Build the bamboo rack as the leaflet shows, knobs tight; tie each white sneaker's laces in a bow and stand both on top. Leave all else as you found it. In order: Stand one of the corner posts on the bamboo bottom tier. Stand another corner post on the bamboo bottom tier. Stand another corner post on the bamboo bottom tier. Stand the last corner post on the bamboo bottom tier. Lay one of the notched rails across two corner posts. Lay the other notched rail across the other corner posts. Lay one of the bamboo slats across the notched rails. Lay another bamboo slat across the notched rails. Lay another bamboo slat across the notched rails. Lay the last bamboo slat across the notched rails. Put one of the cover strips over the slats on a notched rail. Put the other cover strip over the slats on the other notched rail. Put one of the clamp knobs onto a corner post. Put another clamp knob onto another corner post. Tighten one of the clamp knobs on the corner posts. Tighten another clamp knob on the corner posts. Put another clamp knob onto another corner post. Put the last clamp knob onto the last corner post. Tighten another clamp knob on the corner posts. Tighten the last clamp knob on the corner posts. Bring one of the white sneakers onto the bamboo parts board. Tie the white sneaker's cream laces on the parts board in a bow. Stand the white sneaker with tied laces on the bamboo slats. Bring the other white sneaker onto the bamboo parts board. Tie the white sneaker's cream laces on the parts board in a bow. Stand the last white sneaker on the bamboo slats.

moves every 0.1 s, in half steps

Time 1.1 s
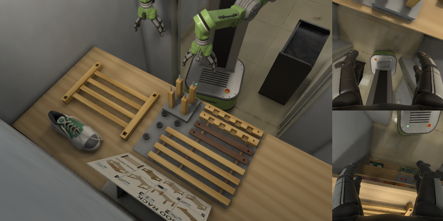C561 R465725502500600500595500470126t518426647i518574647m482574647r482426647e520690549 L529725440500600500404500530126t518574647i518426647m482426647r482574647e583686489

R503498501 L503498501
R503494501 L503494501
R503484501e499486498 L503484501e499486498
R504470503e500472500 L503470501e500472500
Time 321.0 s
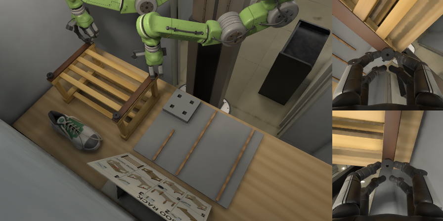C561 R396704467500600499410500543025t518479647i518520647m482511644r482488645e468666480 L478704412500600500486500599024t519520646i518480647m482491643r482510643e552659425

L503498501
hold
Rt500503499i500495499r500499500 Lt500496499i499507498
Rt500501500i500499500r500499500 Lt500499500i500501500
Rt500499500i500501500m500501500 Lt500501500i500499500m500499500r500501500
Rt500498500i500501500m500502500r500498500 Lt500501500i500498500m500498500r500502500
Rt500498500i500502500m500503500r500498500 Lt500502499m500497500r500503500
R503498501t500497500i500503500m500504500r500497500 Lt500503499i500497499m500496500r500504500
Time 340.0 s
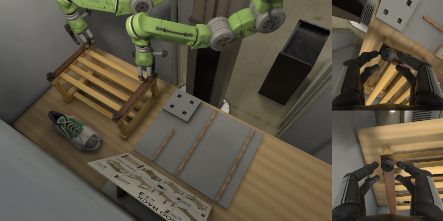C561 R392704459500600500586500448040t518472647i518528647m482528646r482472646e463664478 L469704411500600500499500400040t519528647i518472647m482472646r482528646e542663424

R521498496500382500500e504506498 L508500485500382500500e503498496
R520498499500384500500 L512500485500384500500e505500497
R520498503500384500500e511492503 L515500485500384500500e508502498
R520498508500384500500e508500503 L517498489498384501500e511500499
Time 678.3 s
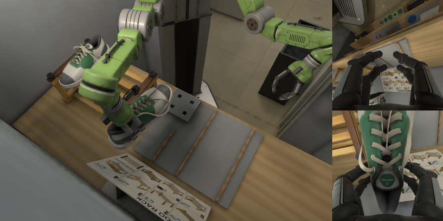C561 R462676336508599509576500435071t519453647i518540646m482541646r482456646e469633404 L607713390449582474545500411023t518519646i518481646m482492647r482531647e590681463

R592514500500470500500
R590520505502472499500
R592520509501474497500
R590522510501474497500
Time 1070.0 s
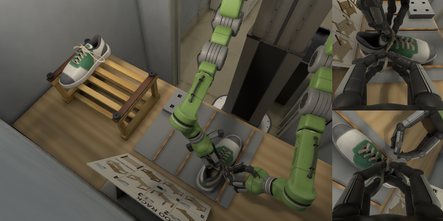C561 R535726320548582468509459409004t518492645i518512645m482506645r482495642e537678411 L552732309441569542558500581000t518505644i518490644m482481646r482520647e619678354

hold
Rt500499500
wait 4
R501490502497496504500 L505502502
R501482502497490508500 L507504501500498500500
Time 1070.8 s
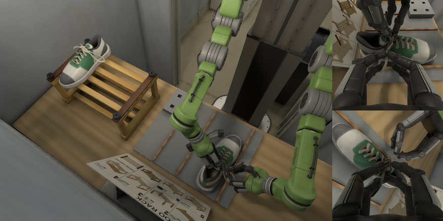C561 R535725320547582468510459409012t518487647i518516646m482506645r482495642e537678411 L552732309441569542558500581000t518505644i518490644m482481646r482520647e619678354

R504478503495484512500 L509504500501498502500
R505482502493480513500 L508504498501498502500
R507488501491476514500 L508504498501498502500
R507492501489472514500 L506504499501498502500
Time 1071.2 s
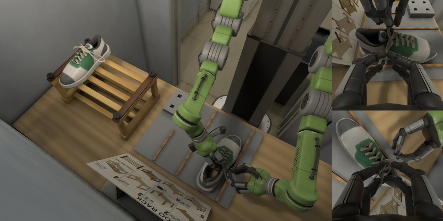C561 R536722320544585471526456414012t518487647i518516646m482506645r482495642e538677410 L554733308440568542557500582000t518505644i518490644m482481646r482520647e620678353

R510494502489470514500 L507506501501498502500
R510494502489470514500 L507506501501498502500
R508496503489470514500 L507504501501498502500
R507496501489472514500 L506502499
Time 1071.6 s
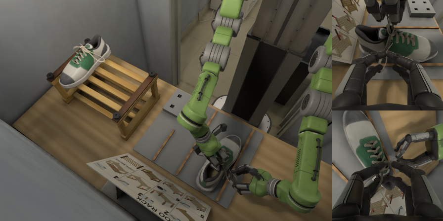C561 R538721320541587473546455424012t518487647i518516646m482506645r482495642e539677408 L555734308439567541556500583000t518505644i518490644m482481646r482520647e621679353

R505496502494484510500 L504502500
R504498503497494504500
hold
R499498503
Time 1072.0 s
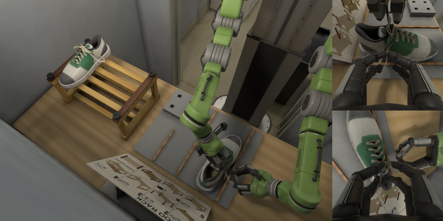C561 R538721320539588474557455431012t518487647i518516646m482506645r482495642e540677408 L556735307438567541556500583000t518505644i518490644m482481646r482520647e621679353

hold
hold
hold
R494494510500506491500e495506507 L502484504
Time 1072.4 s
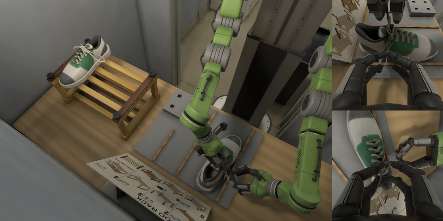C561 R538721320539588474556454431012t518487647i518516646m482506645r482495642e540677408 L556735307438567541556500583000t518505644i518490644m482481646r482520647e621679353

R489488517498514483500e488510515 L505468506499498498500
R485486523498516479500e486510521 L506460508496500497500e503492510
R485486523498514479500 L505462509496500497500
R485488523499514476500 L503462510
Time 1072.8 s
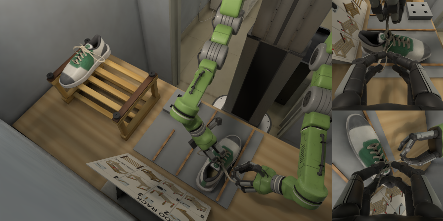C561 R536718324549581468541446426012t518487647i518516646m482506645r482495642e537679413 L557727308439569539555501584000t518505644i518490644m482481646r482520647e622678356

R484488522499514476500 L500462509501500497500
R484490522499512476500 L498464510
R484488522499512476500 L497464511499502498500
R482490523499510476500 L496464513
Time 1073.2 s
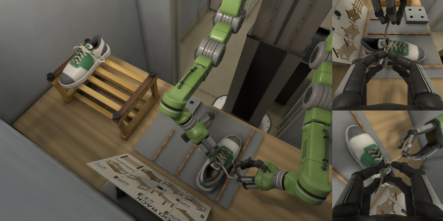C561 R532716328559571462523439424012t518487647i518516646m482506645r482495642e535680418 L556720310440570539555500583000t518505644i518490644m482481646r482520647e622675358

R483490524499510476500 L495462516499500498500
R483490524499510476500 L494462514
R483490524499510476500 L494464514
R485492523499510476500 L496466513
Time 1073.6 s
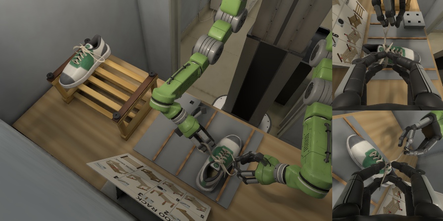C561 R529714332567561457509436424012t518487647i518516646m482506645r482495642e533681421 L555713313441570539555501583000t518505644i518490644m482481646r482520647e622672360

R486492521498510479500 L496468513
R491494514497506486500 L497478508
R497496506499502494500
hold
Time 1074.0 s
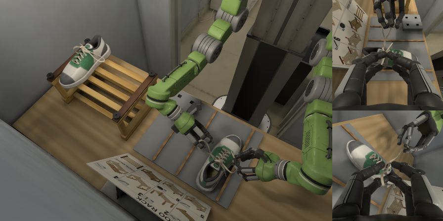C561 R527712335571553453498435424012t518487647i518516646m482506645r482495642e532681424 L555709314441570539555500583000t518505644i518490644m482481646r482520647e622670361

hold
hold
hold
R502500504 L506510511499494498500
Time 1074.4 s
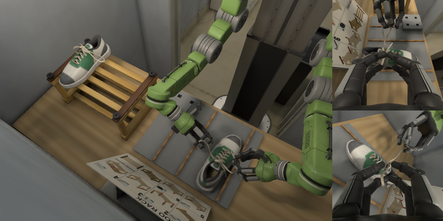C561 R527712334571553453498435424012t518487647i518516646m482506645r482495642e532681424 L555709314440570539555500584000t518505644i518490644m482481646r482520647e622670361

R500500504 L511522517498488496500
R498500505 L515528519497486495500
L514528518498486496500
R499500503 L514528518498486496500
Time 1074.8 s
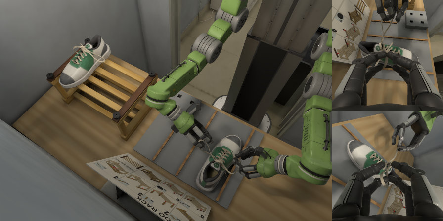C561 R527713335571553453498435424012t518487647i518516646m482506645r482495642e532681424 L557715317439573532546500589000t518505644i518490644m482481646r482520647e625674368

R499500503 L513530516498486496500
R497500504 L509530513498488496500
L506532511498490496500
R499500503 L501534506498492496500
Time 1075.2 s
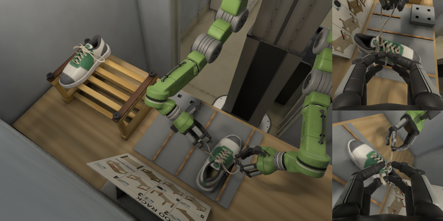C561 R526713335571553453498435424012t518487647i518516646m482506645r482495642e532681424 L559722319439575526538500592000t518505644i518490644m482481646r482520647e628678374

R499500503 L499534503498492496500
R497500504 L496530497498496496500
L493528490498500496500
R499500503 L490522480499506498500
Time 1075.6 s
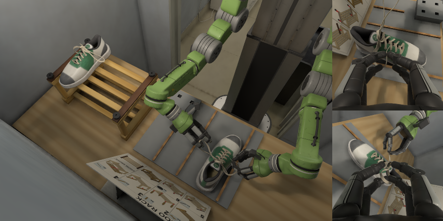C561 R526713336571553453498435424012t518487647i518516646m482506645r482495642e532681424 L557729318440577524537500593000t518505644i518490644m482481646r482520647e627681374

R499500503 L486514473498512501500
R499500503 L485508472498514501500
R499500503 L486506473500514500500
L492502484
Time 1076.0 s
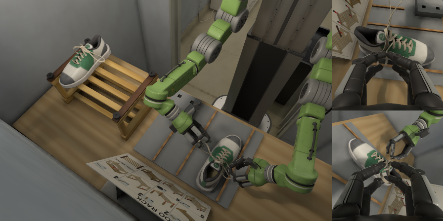C561 R525713336571553453498435424012t518487647i518516646m482506645r482495642e532681424 L554731312443576530546499589000t518505644i518490644m482481646r482520647e623679364

hold
L502498504497500499500
hold
hold
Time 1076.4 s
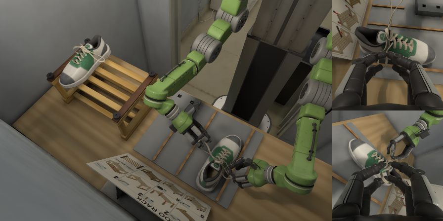C561 R526713336571553453498435424012t518487647i518516646m482506645r482495642e532681424 L554731312443577530546500589000t518505644i518490644m482481646r482520647e622679364

hold
R510500493504500507500 L509488504502500504500
R519500484508500516500 L518474509504500507500
R524498481510498520500 L523466510504500507500
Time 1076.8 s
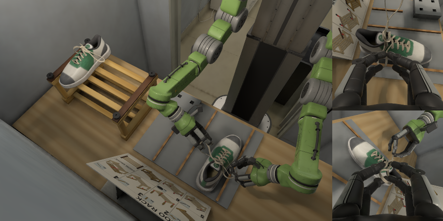C561 R527714333567559455503438422012t518487647i518516646m482506645r482495642e533681423 L556727313441574531546500589000t518505644i518490644m482481646r482519647e623679365

R525496483509498518500 L524464512504500507500e513498507
R524498481509500518500 L521464514505500509500
R524500481512500519500 L518466513505500509500
R524498481512500519500 L515464512505498509500
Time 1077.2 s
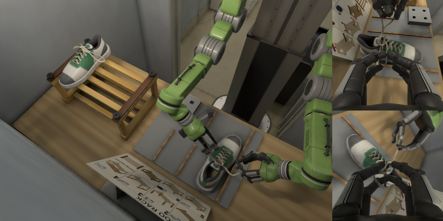C561 R532714330560569460510444418012t518487647i518516646m482506645r482495642e535680420 L560721315437571532546501589000t518505644i518490644m482481646r482519647e627678367

R522500482509498518500 L516464514506498511500
R522500482509498518500 L517464516506498511500
R524500481509500518500 L516464514505498509500
R524498481510500520500 L516464514506498508500e508496507
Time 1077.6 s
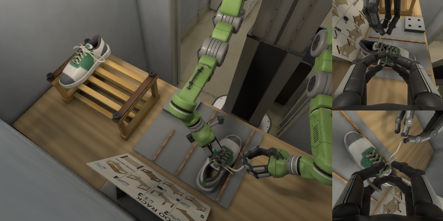C561 R537715325549581467518454413012t518487647i518516646m482506645r482495642e537677415 L564712317431564533543501590000t518505644i518490644m482481646r482519647e629676371

R522498482509500518500 L514466513506500508500
R513498491506500511500 L509480509503500505500
hold
R501500502
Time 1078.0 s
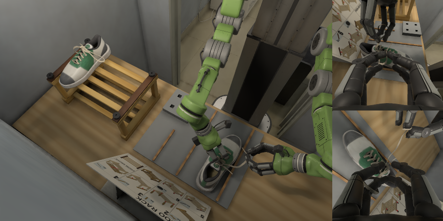C561 R539715323544585471521458412012t518487647i518516646m482506645r482495642e539676412 L565709319429562534543500590000t518505644i518490644m482481646r482519647e631675372

L497498504
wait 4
L499498503
hold
hold
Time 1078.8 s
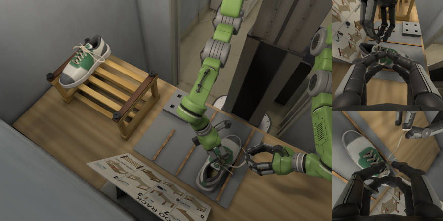C561 R539715323544585470521458412012t518487647i518516646m482506645r482495642e539676412 L565709319429562534543500590000t518505644i518490644m482481646r482519647e631675372

hold
L500492496503506505500
Re499498498 L500484487506510511500e494496463
L502482481506512511500e492490454
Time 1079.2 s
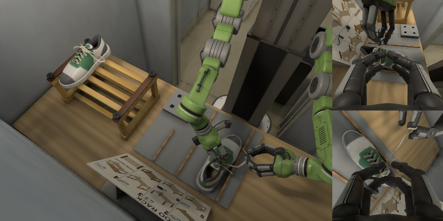C561 R539715323544585470521458412012t518487647i518516646m482506645r482495642e539676412 L565707317428557539547500588000t518505644i518490644m482481646r482519647e630675368

L502482481506512511500e492484454
L500480482506512511500e492482454
R500498504 L499482485506512511500
L500486491
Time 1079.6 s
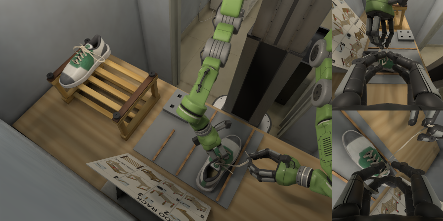C561 R539715323544585470521458412012t518487647i518516646m482506645r482495642e539675412 L565703313428550548555500583000t518505644i518491644m482481646r482519647e628671359

L501492497501502502500
hold
hold
L501494506501498502500
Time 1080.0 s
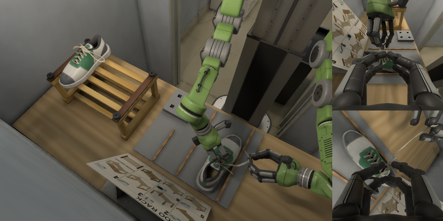C561 R539715323544585470521458412012t518487647i518516646m482506645r482495642e539675412 L565702313428550548555500583000t518505644i518491644m482481646r482519647e628671358

L502488508502496504500
L504484507502496504500
L504482507502496504500
L501484506503496505500
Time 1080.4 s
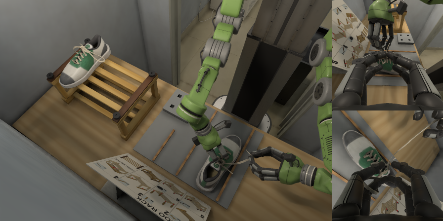C561 R539715323544585470521458412012t518487647i518516646m482506645r482495642e539675412 L565699314425547546552500585000t518505644i518491644m482481646r482519647e629670360

L501484506503494505500
L502484508503494505500
L504484507502496504500
hold
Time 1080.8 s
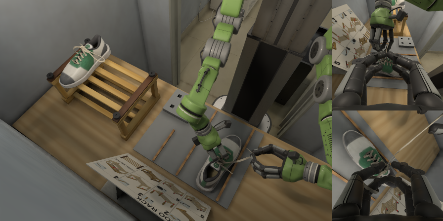C561 R539715323544585470521458412012t518487647i518516646m482506645r482495642e539675412 L566696314422544544549500587000t518505644i518491644m482481646r482519647e630670362

hold
hold
R507502496503502501500 L499498503
R516504492504506500500
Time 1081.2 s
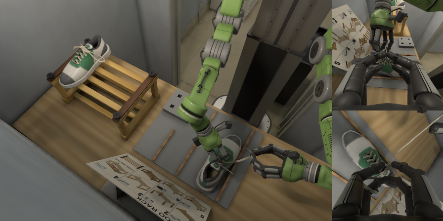C561 R539715322544585471521459411012t518487647i518516646m482506645r482495642e539675412 L565696314422544544549500587000t518505644i518491644m482481646r482519647e630670362

R520506490506510499500
R520506490506510499500
R518508491505508502500
R515510490503506501500
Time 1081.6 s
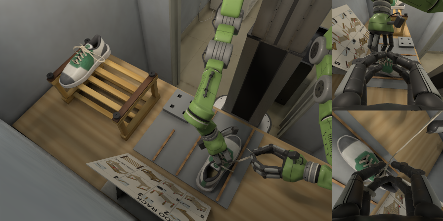C561 R544717319542587472514463408012t518487647i518516646m482506645r482495642e541675410 L565696314422544544549500587000t518505644i518491644m482481646r482519647e630670362

R516512492502504499500
R512516494502504499500
R512518496
R512516496500502500500
